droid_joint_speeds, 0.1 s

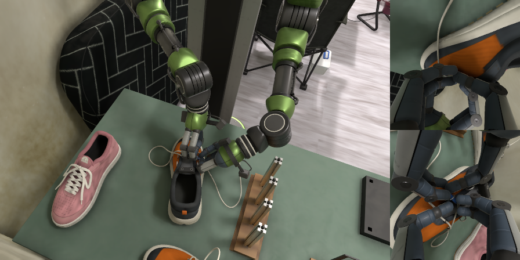R joints -39 -8 98 5 -79 45, 444 14 92, 71 6 -70, 70 -21 69, 4, tips 0 -11 129, 12 10 131, -12 10 130. L joints -2 -9 87 69 -51 136, 440 37 84, -4 -66 -75, 89 -36 27, 0, tips 0 5 128, 12 -5 129, -12 -6 131. Torso joints 773. Base. Camera 810 71 790, -55 -8 -83, -22 98 4

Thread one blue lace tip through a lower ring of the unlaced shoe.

[0.00, 0.00, 0.00, 0.00, 0.00, 0.00, 0.90, 0.000, 0.000, 0.000, 0.000, 0.000, 0.000, 0.000, 0.000, 0.000, 0.00, 0.00, 0.00, 0.00, 0.00, 0.00, 1.00, 0.000, 0.005, 0.009, 0.000, 0.000, 0.000, 0.000, 0.000, 0.000, 0.000, 0.000, 0.000, 0.00]
